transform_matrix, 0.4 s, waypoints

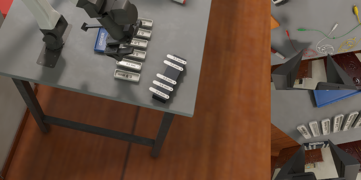R 317 -307 91, 51 1 -86, -1 100 1, 75. L 331 307 107, 42 -5 -91, 39 91 14, 75. Camera 484 -938 1138, -7 43 -90, 96 27 5
right matrix: -0.861 -0.006 0.509 0.317 0.000 1.000 0.012 -0.307 -0.509 0.011 -0.860 0.091; gripper: 0.075
left matrix: -0.816 0.394 0.422 0.331 0.415 0.909 -0.047 0.307 -0.402 0.137 -0.905 0.107; gripper: 0.075

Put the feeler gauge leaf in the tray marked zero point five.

right matrix: -0.861 -0.008 0.508 0.310 -0.002 1.000 0.013 -0.307 -0.508 0.010 -0.861 0.122
